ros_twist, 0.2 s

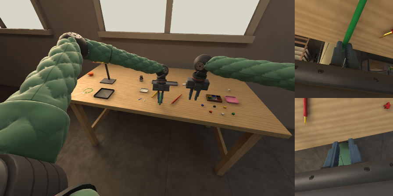R 752 20 128, 0 0 -100, 21 -98 0, 22. L 734 216 46, -50 -17 -85, 30 -95 1, 9. Camera 144 37 543, 72 34 -61, 42 -91 0

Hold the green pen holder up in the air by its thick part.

right_twist: {linear: {x: 0.001, y: 0.194, z: -0.050}, angular: {x: 0.00, y: 0.00, z: 0.00}}
right_gripper: {position: 0.022}
left_twist: {linear: {x: 0.002, y: 0.152, z: 0.093}, angular: {x: -0.07, y: -0.06, z: 0.71}}
left_gripper: {position: 0.000}
